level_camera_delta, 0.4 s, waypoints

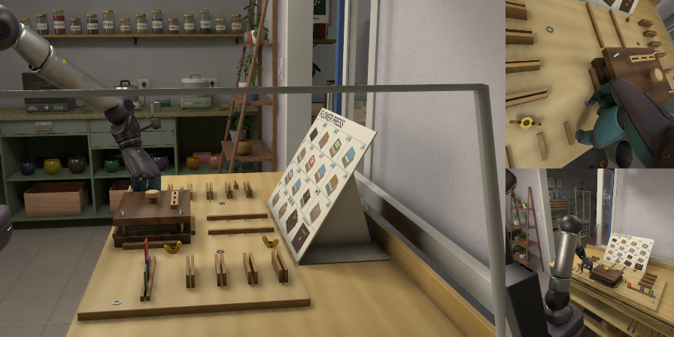R -282 385 1315, -16 98 13, 74 21 -64, 34, tips 15 13 125, 15 80 126, 6 44 74, -10 40 66, -21 39 60. Base. Camera 427, 0 23 97, 100 1 0

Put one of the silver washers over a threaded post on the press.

R500508500500500500501t500500500i500500500m500500501r500500500l500500500
